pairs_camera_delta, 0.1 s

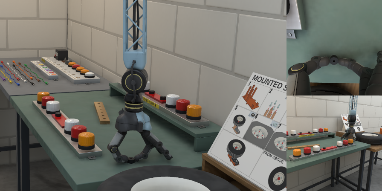R -40 218 1582, -5 97 23, 92 -5 40, 23, tips 0 -25 158, 30 125 156, 0 21 160, -30 125 156. Camera 1448, 5 -97 -24

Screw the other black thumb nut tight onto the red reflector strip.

position x=+0 y=-5 z=-1 rotation rx=+0.1 ry=+0.4 rz=-0.4 grip=-15 thumb thumb_x=+0 thumb_y=+1 thumb_z=-1 index index_x=+0 index_y=-4 index_z=+4 middle middle_x=+0 middle_y=-4 middle_z=-2 ring ring_x=+0 ring_y=-4 ring_z=+4
